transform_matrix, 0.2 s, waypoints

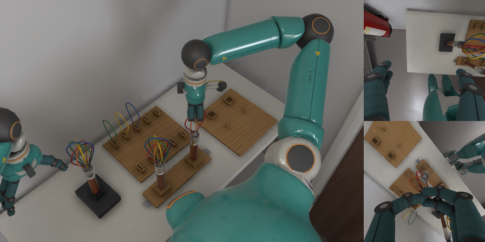R 351 -242 284, 2 -2 -100, -76 65 -3, 0, tips 0 -6 126, 12 4 127, -12 1 128. L 429 209 351, 2 1 -100, 0 -100 -1, 126, tips 0 75 145, 12 -74 147, -12 -74 147. Base. Camera -105 275 1155, 42 -43 -80, -72 -70 0
right matrix: -0.651 -0.759 0.024 0.351 -0.759 0.650 -0.021 -0.242 0.000 -0.031 -1.000 0.284; gripper: 0.000; thumb: 0.000 -0.006 0.126; index: 0.012 0.004 0.127; middle: -0.012 0.001 0.128
left matrix: 1.000 0.001 0.015 0.429 0.001 -1.000 0.008 0.209 0.015 -0.008 -1.000 0.351; gripper: 0.126; thumb: 0.000 0.075 0.145; index: 0.012 -0.074 0.147; middle: -0.012 -0.074 0.147
base: 0.000 0.000 0.000

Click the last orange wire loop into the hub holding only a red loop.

right matrix: -0.651 -0.759 0.014 0.351 -0.759 0.651 -0.013 -0.243 0.001 -0.020 -1.000 0.283; gripper: 0.017; thumb: 0.000 -0.021 0.131; index: 0.012 0.017 0.130; middle: -0.012 0.015 0.129
left matrix: 1.000 0.001 0.016 0.430 0.001 -1.000 0.009 0.209 0.016 -0.009 -1.000 0.352
